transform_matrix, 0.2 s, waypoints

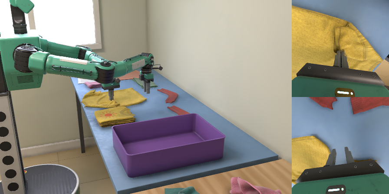R 754 -154 112, 0 0 -100, 9 -100 0, 29. L 554 -6 37, 0 0 -100, -99 -15 0, 1. Base. Camera 166 -1900 740, 30 89 -34, 95 -32 -2
right matrix: 0.996 0.088 -0.002 0.754 0.088 -0.996 -0.003 -0.154 -0.002 0.003 -1.000 0.112; gripper: 0.029
left matrix: 0.154 -0.988 -0.003 0.554 -0.988 -0.154 0.003 -0.006 -0.003 0.002 -1.000 0.037; gripper: 0.001
base: 0.000 0.000 0.000

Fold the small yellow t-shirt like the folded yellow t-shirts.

right matrix: 0.996 0.088 -0.002 0.754 0.088 -0.996 -0.003 -0.154 -0.002 0.003 -1.000 0.113
left matrix: 0.206 -0.979 -0.004 0.548 -0.979 -0.206 0.003 -0.010 -0.004 0.003 -1.000 0.062; gripper: 0.000
